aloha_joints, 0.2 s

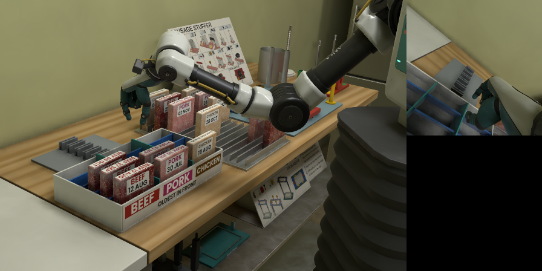R joints 33 11 81 -13 -86 37, 574 -377 154, -1 1 -100, 73 -69 -2, 19, tips 15 23 124, 15 71 125, 6 43 73, -10 40 66, -21 39 59. Torso joints 448. Base. Camera 616 878 638, -16 -91 -39, -99 15 6
[0.574, 0.190, 1.415, -0.232, -1.498, 0.653, 0.19, 0.015, 0.023, 0.124, 0.015, 0.071, 0.125, 0.006, 0.043, 0.073, -0.010, 0.040, 0.066, -0.021, 0.039, 0.059, 0.448, 0.000, 0.000, 0.000]

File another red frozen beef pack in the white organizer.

[0.517, 0.338, 1.460, -0.084, -1.489, 0.650, 0.19, 0.015, 0.023, 0.124, 0.015, 0.071, 0.125, 0.006, 0.043, 0.074, -0.010, 0.040, 0.065, -0.021, 0.039, 0.059, 0.448, 0.000, 0.000, 0.000]
